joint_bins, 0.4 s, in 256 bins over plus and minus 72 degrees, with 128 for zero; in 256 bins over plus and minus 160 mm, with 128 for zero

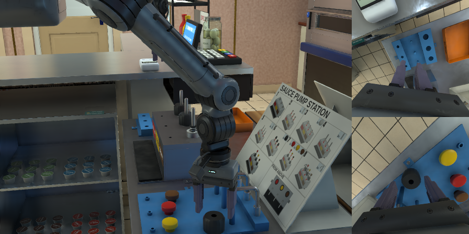R joints 74 55 -121 78 -45 -1 55, 437 -453 55, 0 0 -100, -86 51 0, 67. L joints 113 65 -129 112 -69 2 14, 416 384 275, 0 0 -100, 86 -51 0, 26. Torso joints 579. Base. Camera 217 -1286 561, 15 94 -31, 99 -16 -2

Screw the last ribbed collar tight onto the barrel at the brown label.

122 123 128 120 133 130 127 181 128 128 128 128 128 128 128 69 128 128 128 128
